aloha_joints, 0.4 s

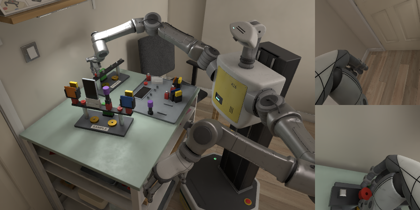R joints 104 77 -123 63 -94 68 -95, 666 -628 138, 0 0 -100, 21 -98 0, 22, tips 15 31 134, 27 69 135, 5 70 135, -12 47 60. L joints 66 86 -48 127 72 -76 60, 604 339 233, 0 0 -100, -100 0 0, 104, tips 9 10 133, 25 -112 135, 6 -113 135, -11 -113 131. Torso joints 625. Base. Camera 784 713 872, -30 -74 -61, -93 38 0
[1.145, 1.502, -0.841, 2.210, 1.264, -1.329, 1.045, 1.00, 0.009, 0.010, 0.133, 0.025, -0.112, 0.135, 0.006, -0.113, 0.135, -0.011, -0.113, 0.131, 1.815, 1.339, -2.144, 1.102, -1.647, 1.190, -1.658, 0.21, 0.015, 0.031, 0.134, 0.027, 0.069, 0.135, 0.005, 0.070, 0.135, -0.012, 0.047, 0.060, 0.625, 0.000, 0.000, 0.000]

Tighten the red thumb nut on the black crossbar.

[1.146, 1.501, -0.842, 2.207, 1.264, -1.329, 1.043, 1.00, 0.009, 0.010, 0.133, 0.025, -0.112, 0.135, 0.006, -0.113, 0.135, -0.011, -0.113, 0.131, 1.760, 1.517, -2.057, 1.208, -1.550, 0.827, -2.331, 0.33, 0.014, 0.025, 0.134, 0.026, 0.075, 0.135, 0.005, 0.076, 0.135, -0.011, 0.044, 0.067, 0.625, 0.000, 0.000, 0.000]
